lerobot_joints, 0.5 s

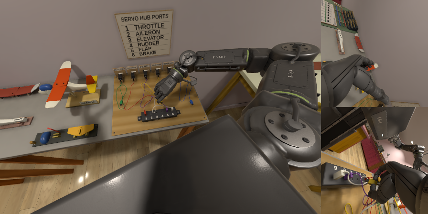R joints 82 71 -99 119 -36 53 72, 359 -138 79, 11 49 -87, -52 77 37, 3, tips 14 28 90, 17 49 92, 5 38 53, -9 36 47, -18 35 43. L joints -12 106 43 140 -111 60 -12, 461 211 361, 68 -69 -25, -56 -71 43, 81, tips 13 10 103, 18 -89 104, 3 -89 105, -11 -90 102, -24 -88 86. Torso joints 703. Base. Head -26 60. Camera 112 -29 490, 44 -21 -87, -43 -90 0
{"right_j1.pos": 82.0, "right_j2.pos": 70.8, "right_j3.pos": -99.4, "right_j4.pos": 119.3, "right_j5.pos": -36.2, "right_j6.pos": 52.8, "right_j7.pos": 71.8, "right_grip.pos": 4, "right_thumb_x.pos": 14.1, "right_thumb_y.pos": 27.9, "right_thumb_z.pos": 90.5, "right_index_x.pos": 17.2, "right_index_y.pos": 48.7, "right_index_z.pos": 91.9, "right_middle_x.pos": 5.5, "right_middle_y.pos": 37.9, "right_middle_z.pos": 52.8, "right_ring_x.pos": -8.6, "right_ring_y.pos": 36.2, "right_ring_z.pos": 46.9, "right_little_x.pos": -18.2, "right_little_y.pos": 35.0, "right_little_z.pos": 42.8, "left_j1.pos": -12.3, "left_j2.pos": 106.4, "left_j3.pos": 42.5, "left_j4.pos": 140.5, "left_j5.pos": -110.8, "left_j6.pos": 59.6, "left_j7.pos": -12.4, "left_grip.pos": 100, "left_thumb_x.pos": 12.6, "left_thumb_y.pos": 10.3, "left_thumb_z.pos": 103.3, "left_index_x.pos": 17.8, "left_index_y.pos": -89.0, "left_index_z.pos": 104.3, "left_middle_x.pos": 3.3, "left_middle_y.pos": -89.5, "left_middle_z.pos": 105.3, "left_ring_x.pos": -10.6, "left_ring_y.pos": -90.1, "left_ring_z.pos": 102.1, "left_little_x.pos": -23.7, "left_little_y.pos": -87.9, "left_little_z.pos": 85.7, "t1.pos": 703.2, "forward.pos": 0.0, "left.pos": 0.0, "turn_left.pos": 0.0, "pan.pos": -25.6, "tilt.pos": 60.3}

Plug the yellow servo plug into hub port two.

{"right_j1.pos": 76.0, "right_j2.pos": 67.2, "right_j3.pos": -98.0, "right_j4.pos": 120.7, "right_j5.pos": -32.9, "right_j6.pos": 50.1, "right_j7.pos": 43.9, "right_grip.pos": 0, "right_thumb_x.pos": 15.0, "right_thumb_y.pos": 36.1, "right_thumb_z.pos": 87.4, "right_index_x.pos": 16.7, "right_index_y.pos": 41.0, "right_index_z.pos": 87.6, "right_middle_x.pos": 5.5, "right_middle_y.pos": 37.9, "right_middle_z.pos": 52.7, "right_ring_x.pos": -8.9, "right_ring_y.pos": 35.7, "right_ring_z.pos": 46.5, "right_little_x.pos": -17.7, "right_little_y.pos": 34.2, "right_little_z.pos": 43.4, "left_j1.pos": -12.2, "left_j2.pos": 106.4, "left_j3.pos": 42.6, "left_j4.pos": 140.4, "left_j5.pos": -110.6, "left_j6.pos": 59.6, "left_j7.pos": -12.4, "left_grip.pos": 100, "left_thumb_x.pos": 12.6, "left_thumb_y.pos": 10.3, "left_thumb_z.pos": 103.3, "left_index_x.pos": 17.8, "left_index_y.pos": -89.0, "left_index_z.pos": 104.3, "left_middle_x.pos": 3.3, "left_middle_y.pos": -89.5, "left_middle_z.pos": 105.3, "left_ring_x.pos": -10.6, "left_ring_y.pos": -90.1, "left_ring_z.pos": 102.1, "left_little_x.pos": -23.7, "left_little_y.pos": -87.9, "left_little_z.pos": 85.7, "t1.pos": 702.5, "forward.pos": 0.1, "left.pos": -0.1, "turn_left.pos": 0.0, "pan.pos": -25.5, "tilt.pos": 60.2}
